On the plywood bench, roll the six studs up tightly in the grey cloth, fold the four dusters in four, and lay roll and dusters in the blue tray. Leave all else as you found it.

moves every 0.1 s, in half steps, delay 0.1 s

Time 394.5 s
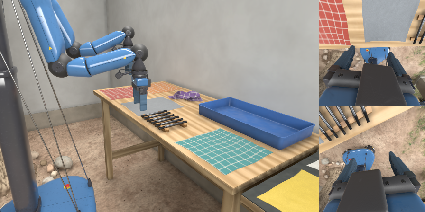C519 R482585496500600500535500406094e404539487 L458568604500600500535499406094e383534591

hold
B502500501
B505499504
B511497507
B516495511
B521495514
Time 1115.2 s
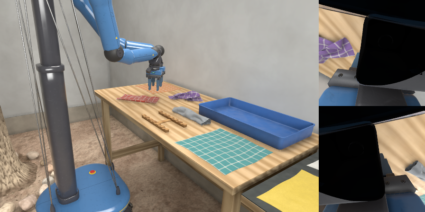C519 R495597613498600505598503481041e446532548 L500597638496600496402497520041e425519630

R500500500
hold
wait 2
R500510500e500510500 L500510500e500510500
R500526500e500526500 L498526501e500526500
R500540500e499538498 L498540501e500538500
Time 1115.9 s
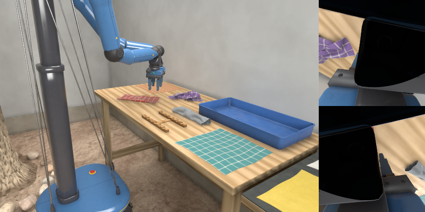C519 R495598613498600505598503480041e446533548 L500598638497600496402497519041e425520630

R500548500e500542500 L500546500e503540501
R500548500e500542500 L502548499e503540501
R500542500e500542500 L500542500e502540499
R497530499e499540498 L500530500e497542499
R497512499e499526498 Le496528500
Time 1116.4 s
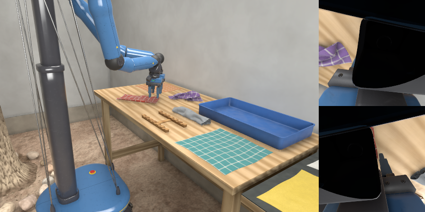C519 R495611613498600505598503480041e446544548 L500610638496600496402497519041e426530630

hold
hold
hold
hold
R503504501 L500504500
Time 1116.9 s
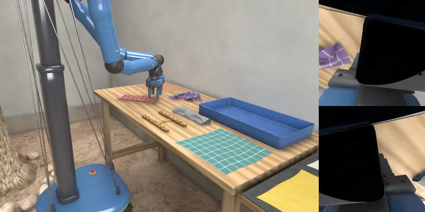C519 R495612613498600505598503480041e446547548 L500612638497600496402497519041e425534630

R503508501 L500508500503502501500
R501510502499500503500 L499512498
R500512500 L501512497503500501500
R500512500499500503500 L500514500
R500512500497500503500 L502514499503500501500
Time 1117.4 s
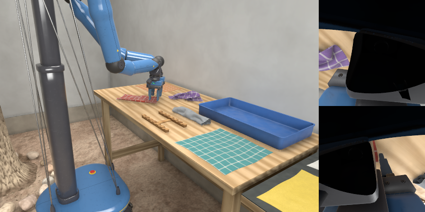C519 R496614613497600504598504480041e447546549 L500614637496600498402496520041e426533630

R501512502 L499514498
R501512502501500502500 L499510498501500502500
R500510500 L500508500
R500508500 L500508500500500500497
R499506498 L500508500500500500496
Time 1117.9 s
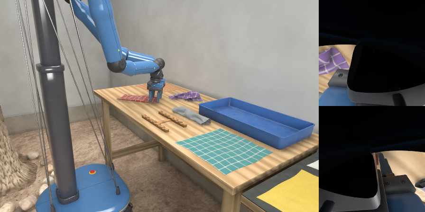C519 R496618613494600504598506480041e449546551 L500618637494600499402495520041e429531629

R499506498 L500506500500500500508
R500506500
L498504501500500500490
L500504500500500500503
hold
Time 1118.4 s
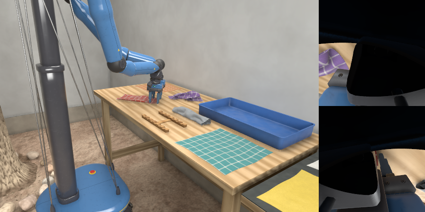C519 R496619613495600504598506480041e449546551 L500619637494600499402495520038e430531630

hold
hold
hold
hold
hold
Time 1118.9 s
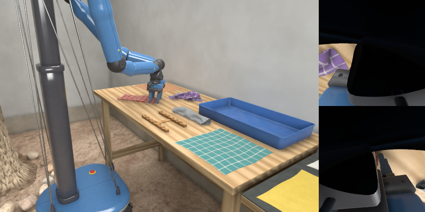C519 R496619613495600503598506480041e449546551 L500619637494600499402495520039e430531630

R496504502501500502494 L498504501500500500493
R495504502501500502489 L496504502501500502490
R493504503 L494504501
R490504502500498504486 L492504501499500503490
R490502502 L490504502
R490502502502500504492 L490502502499500503490
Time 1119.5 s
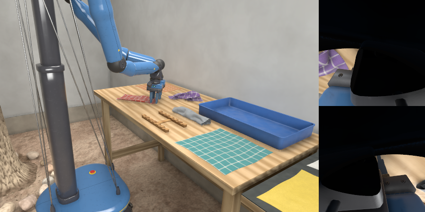C519 R495619613494600503598506480025e449546551 L500619637494600500402494520030e429531629

R490502502 L488502503
R491502500501500502497 L490504502502500504490
R493502499 L492504501
R494502501499500503495 L492504501
L490504502
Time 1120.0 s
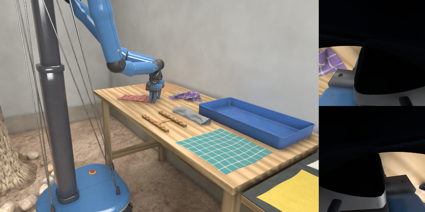C519 R493619614492600504598508481016e448546551 L498619638493600500402493520030e428532629

R495504502500500500494 L490504502499500503490
R492504501500500500494 L490502502499500503490
R490506498 L490502502501500502491
R493506499 L495504502500500500495
hold
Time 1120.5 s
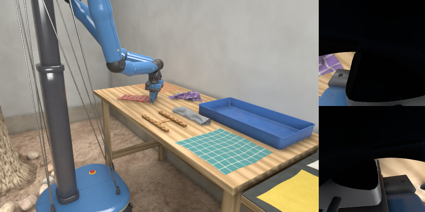C519 R492618614492600504598509481005e448546551 L496619638492600500402492520008e427533629

R498506496500500500490
hold
R498510496
L501504502500500500490
R500508496
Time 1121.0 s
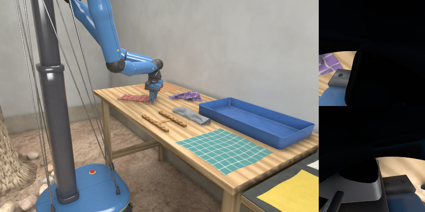C519 R491618615492600505598509481003e448546550 L496619638492600500402492520005e426533629

R498506496 L498500501
R498502496497502499500 L498496501501500497500
R497496497498500495500 L499490503500500496500
R497490497498500495500 L498486501498498495500
R497486497498500495500 L496482502499498494500
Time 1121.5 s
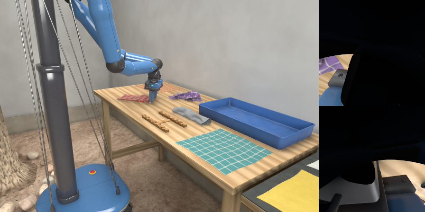C519 R491617615493600504598507480002e447546550 L496618638493600500402494520004e424535629

R495482498499500492500 L496480502499500494500
R496480500499500492500 L496480502499500492500
R496480500497500493500 L496478502499500492500
R496480500497500493500 L496478502499500492500
R496480500499500492500 L496480502499500492500
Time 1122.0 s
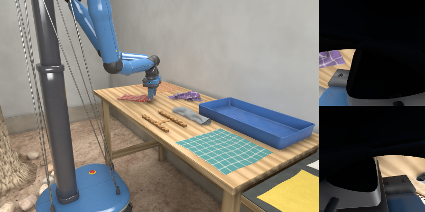C519 R490612615500600502598500480002e444547548 L495612638500600498402500520004e417539629

R496482500498500495500 L497482503499500494500
R497484499498500495500 L496484502498500495500
R497488499 L498488501498500495500
R497492499498500496500 L498492501
hold
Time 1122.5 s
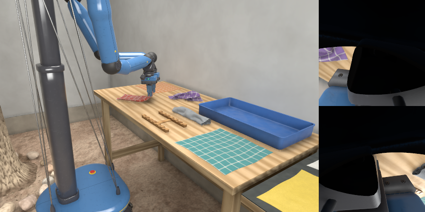C519 R489608615506600501598495480002e443547547 L494608638506600497402506520004e411541629

hold
hold
R497490499 L498490501501500497500
R496482500499500498500 L496480502500498496500
R496476500499498494500 L495474502499498494500
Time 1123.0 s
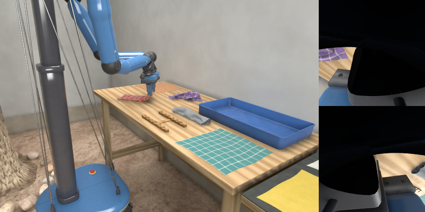C519 R489606615507600501598493480002e442548547 L493607639507600497402507520004e410542629

R495470498499498492500 L494470501497498493500
R495466498499498492500 L494466501497496493500
R495464498499496492500 L494464501499496492500
R497460499499496492500 L492460501499496492500
R497456499499496492500 L493456503499496492500
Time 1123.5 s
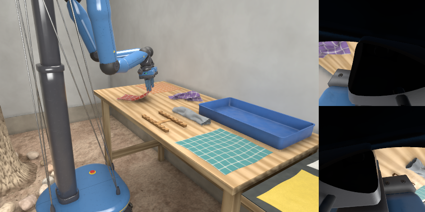C519 R488598615514599501598486483002e440548545 L491598639514599495403514517004e405544628

R497456499499496492500 L493456503498494490500
R497456499498494490500 L494454501498494490500
R497456499498494490500 L494456501498494490500
R497456499498494490500 L495456502498494490500
R499458498498494490500 L495458502499494492500
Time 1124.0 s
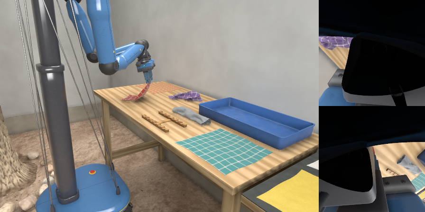C519 R487585615523597501597478487002e439548545 L489586639523597494404523512004e399546628

R499462498499494492500 L495460502499492492500
R502466499499494492500 L496464502499492492500
R504468498499494492500 L496466502499492492500
R507470497499494494500 L500470500499492494500
R511472495499492494500 L504472498499490494500
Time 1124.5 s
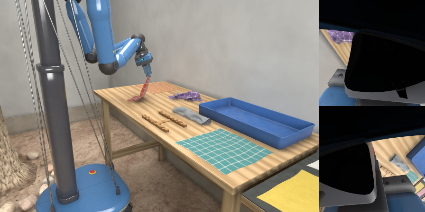C519 R487575615531595502595470493002e439548545 L488575639531595494405531506004e396546628

R520474491499490494500 L511472495501488493500
R527474488499488494500 L518472490501488493500
R534474483499486494500 L522472486499486494500
R540474482499486492500 L528472483499484494500
R546474480499484492500 L533472481501482493500
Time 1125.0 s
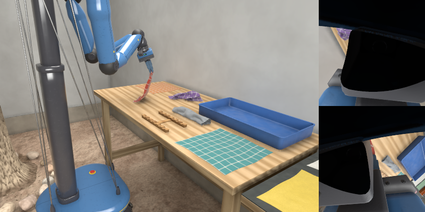C519 R493567612535593506593464503002e440548545 L491568637537593498407537496004e398546627

R551474478499484494500 L537472479501482493500
R556474478501482493500 L541472478501482493500
R559474476501482493500 L542474477502480495500
R560476474501482493500 L543476474502480495500
R563476475501482493500 L544476472501480493500
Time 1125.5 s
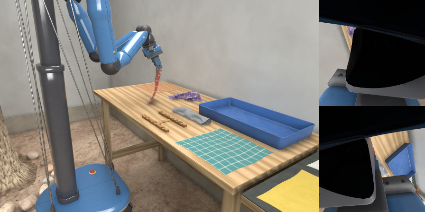C519 R507560607539591513589459518002e442548545 L501560631542591505411542481004e406544625

R563478475499482494500 L546476471501480493500
R561480475499482494500 L547476473502480495500
R561480475501482493500 L545478474502482495500
R559482476502482495500 L543480473502482495500
R558482477502484495500 L541482473503482497500
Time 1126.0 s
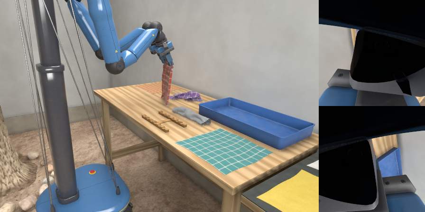C519 R523554600541589521583454533002e448547545 L514554623545588514418547466004e417539620

R554484479502486495500 L540484476503484497500
R550486480500488496500 L537486479501486497500
R545488483500488496500 L533488481501486497500
R539492485501490497500 L528490483501488497500
R531494486501492497500 L520492487501490497500
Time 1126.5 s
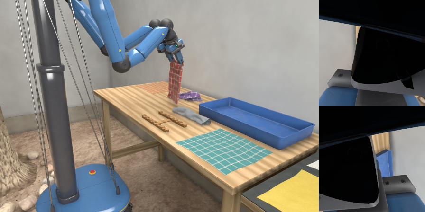C519 R537551595540587528576451543002e456545546 L524550616545587521425549456004e426533615

R518496492 L511496491
hold
hold
hold
hold
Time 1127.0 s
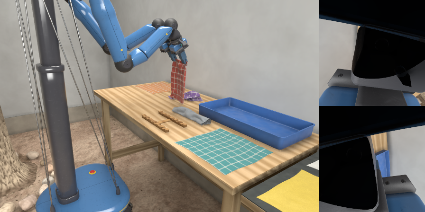C519 R541550594540586530574450545002e459544546 L527549614545586523428550453004e429531614

L499500503
hold
hold
hold
hold
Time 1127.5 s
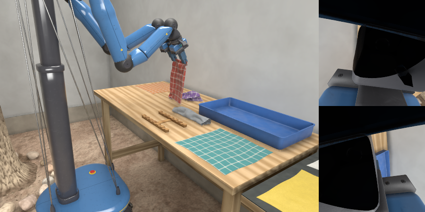C519 R541550594540586530574450545002e459544546 L527549614545586523428550453004e429531614

hold
hold
hold
hold
hold
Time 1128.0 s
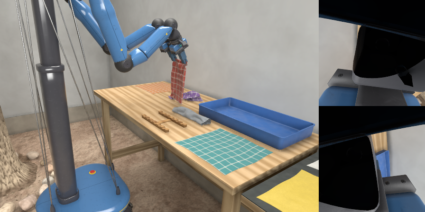C519 R541550594540586530574450545002e459544546 L527549614545586523428550453004e429531614

hold
hold
hold
hold
hold
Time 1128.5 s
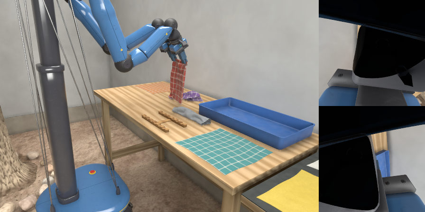C519 R541550594540586530574450545002e459544546 L527549614545586523428550453004e429531614

hold
hold
hold
hold
hold
